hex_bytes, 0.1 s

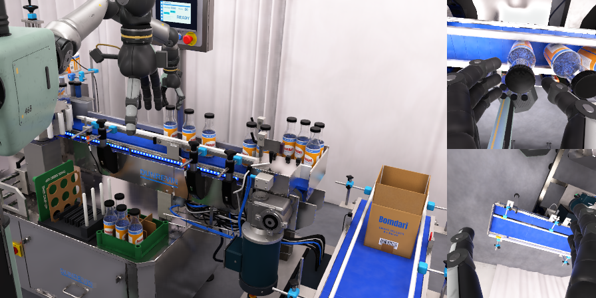R -160 307 857, 0 100 0, 6 0 100, 126, tips 0 -75 145, 23 74 147, 0 74 147, -23 74 147. L -206 603 1813, -1 100 4, 89 2 -45, 54, tips 0 36 144, 23 -34 147, 0 -35 147, -23 -34 146. Base. Camera 1146, 2 40 91, 100 -4 0

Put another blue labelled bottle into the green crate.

8008008008008008000008008008008008008008008008008008008007FD803808800800800940800800800800800800800800800800800800800800800
